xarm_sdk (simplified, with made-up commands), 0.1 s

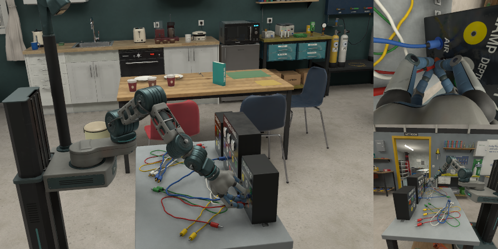R 675 -294 78, 67 1 -74, 54 -70 47, 8, tips 0 -19 157, 10 0 154, 0 8 153, -22 0 159. Base. Camera 348 -1524 862, 9 93 -35, 99 -11 -3
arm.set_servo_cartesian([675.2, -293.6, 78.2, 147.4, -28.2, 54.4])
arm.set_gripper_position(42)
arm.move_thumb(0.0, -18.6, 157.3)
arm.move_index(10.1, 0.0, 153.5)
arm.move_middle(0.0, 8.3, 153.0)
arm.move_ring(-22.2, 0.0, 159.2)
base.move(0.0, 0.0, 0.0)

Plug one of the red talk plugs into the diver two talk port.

arm.set_servo_cartesian([676.7, -294.0, 78.1, 147.2, -28.2, 54.5])
arm.set_gripper_position(0)
arm.move_thumb(0.0, 5.9, 142.3)
arm.move_index(-15.9, 0.0, 134.0)
arm.move_middle(0.0, -17.2, 133.5)
arm.move_ring(19.4, 1.0, 130.2)
base.move(0.1, 0.0, 0.0)
